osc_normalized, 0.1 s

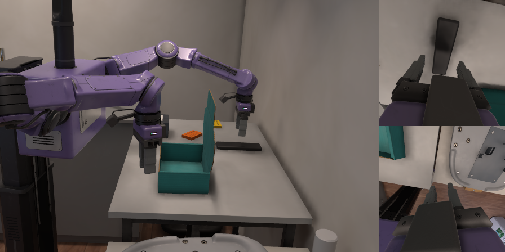R 368 -251 168, 2 -1 -100, 50 -87 2, 30. L 644 348 83, 0 0 -100, 10 -100 0, 82. Base. Camera 540 -1148 603, -7 94 -33, 99 9 6

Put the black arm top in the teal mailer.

[0.000, 0.000, 0.000, 0.000, 0.000, 0.000, 0.36, -0.014, -0.012, -0.077, 0.001, 0.000, 0.014, -0.74, 0.000, 0.000, 0.000]
